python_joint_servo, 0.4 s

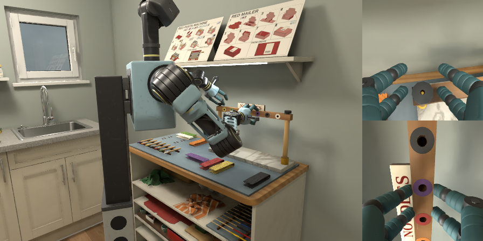R joints 41 -4 -65 75 -46 -34 -100, 600 184 1146, 87 50 1, 1 0 -100, 21, tips 18 -18 131, 19 19 131, -19 19 131, -19 -18 130. L joints -5 83 9 127 44 -69 150, 518 406 1192, 73 23 -64, 31 -95 0, 41, tips 19 29 131, 19 -28 131, -19 -29 131, -19 29 131. Torso joints 842. Base. Camera -85 -911 1368, 25 95 -20, 96 -26 -2
right.servo_j([0.722, -0.063, -1.139, 1.302, -0.806, -0.593, -1.749])
right.gripper.move(0.021)
right.move_thumb(0.018, -0.018, 0.131)
right.move_index(0.019, 0.019, 0.131)
right.move_middle(-0.019, 0.019, 0.131)
right.move_ring(-0.019, -0.018, 0.130)
left.servo_j([-0.084, 1.445, 0.148, 2.223, 0.776, -1.196, 2.615])
left.gripper.move(0.041)
left.move_thumb(0.019, 0.029, 0.131)
left.move_index(0.019, -0.028, 0.131)
left.move_middle(-0.019, -0.029, 0.131)
left.move_ring(-0.019, 0.029, 0.131)
torso.move(0.842)
base.move(0.000, 0.000, 0.000)

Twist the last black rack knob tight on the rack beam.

right.servo_j([0.721, -0.064, -1.142, 1.293, -0.809, -0.588, -1.747])
right.gripper.move(0.006)
right.move_thumb(0.018, 0.014, 0.114)
right.move_index(0.020, -0.026, 0.099)
right.move_middle(-0.018, -0.025, 0.101)
right.move_ring(-0.018, 0.028, 0.092)
left.servo_j([-0.116, 1.407, 0.201, 2.210, 0.810, -1.184, 2.522])
left.gripper.move(0.024)
left.move_thumb(0.019, 0.020, 0.131)
left.move_index(0.019, -0.021, 0.131)
left.move_middle(-0.019, -0.022, 0.131)
left.move_ring(-0.019, 0.023, 0.131)
